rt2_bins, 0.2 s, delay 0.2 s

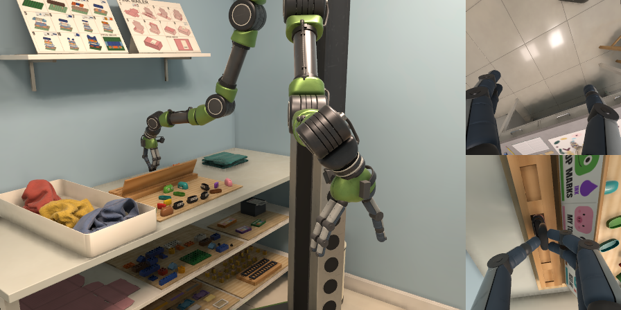R 430 -611 113, -3 2 -100, -49 87 3, 10, tips 0 -13 144, 12 14 146, -12 14 146. L 253 740 271, 0 0 -100, -100 0 0, 126, tips 0 75 145, 12 -74 147, -12 -74 147. Base. Camera 732 1392 632, -33 -92 -23, -94 34 -1

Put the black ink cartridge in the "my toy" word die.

0 128 128 128 128 128 128 255 128 128 128 128 128 128 128 128 128 128 128 128 128 128 128 0 128 128 128 128 128 128 128 128 128 128 128 128
